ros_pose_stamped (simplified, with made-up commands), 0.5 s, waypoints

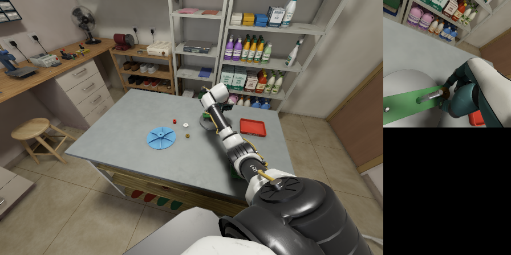R 511 -556 920, -1 0 -100, 33 -94 0, 8, tips 16 29 124, 16 62 125, 6 43 73, -10 40 64, -22 39 58. Base. Head -33 45. Camera 75 -49 1460, 57 -38 -73, -54 -84 1
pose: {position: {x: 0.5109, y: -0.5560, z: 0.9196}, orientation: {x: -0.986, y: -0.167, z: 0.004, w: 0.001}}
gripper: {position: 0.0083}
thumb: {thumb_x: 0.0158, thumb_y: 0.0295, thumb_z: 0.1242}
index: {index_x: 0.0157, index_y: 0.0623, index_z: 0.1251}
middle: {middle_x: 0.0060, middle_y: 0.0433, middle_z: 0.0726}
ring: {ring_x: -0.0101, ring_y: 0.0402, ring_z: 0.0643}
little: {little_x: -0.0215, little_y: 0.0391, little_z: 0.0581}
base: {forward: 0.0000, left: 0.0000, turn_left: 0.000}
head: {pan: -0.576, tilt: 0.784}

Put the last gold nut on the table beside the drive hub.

pose: {position: {x: 0.5113, y: -0.5551, z: 0.9213}, orientation: {x: -0.770, y: -0.638, z: 0.000, w: 0.003}}
gripper: {position: 0.0000}
thumb: {thumb_x: 0.0165, thumb_y: 0.0462, thumb_z: 0.1186}
index: {index_x: 0.0180, index_y: 0.0464, index_z: 0.1192}
middle: {middle_x: 0.0061, middle_y: 0.0434, middle_z: 0.0670}
ring: {ring_x: -0.0100, ring_y: 0.0407, ring_z: 0.0587}
little: {little_x: -0.0206, little_y: 0.0399, little_z: 0.0541}
base: {forward: 0.0001, left: 0.0001, turn_left: 0.000}
